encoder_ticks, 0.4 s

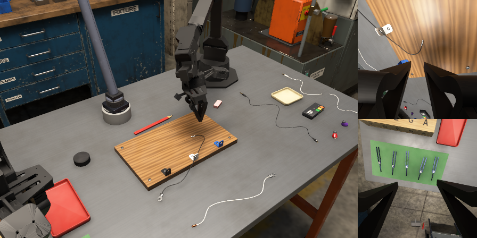R joints 1 -2 93 -2 93 -2, 397 -473 225, -5 -4 -100, -6 100 -4, 66. L joints 65 13 100 -19 63 131, 288 112 94, 29 5 -95, -81 54 -22, 22. Camera 775 -491 683, -55 57 -61, 72 70 1
2059,2020,3104,2021,3101,2020,66,2792,2201,3180,1835,2770,3534,22

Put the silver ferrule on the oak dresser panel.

2059,2020,3104,2021,3101,2020,66,2769,2147,3190,1844,2807,3500,22
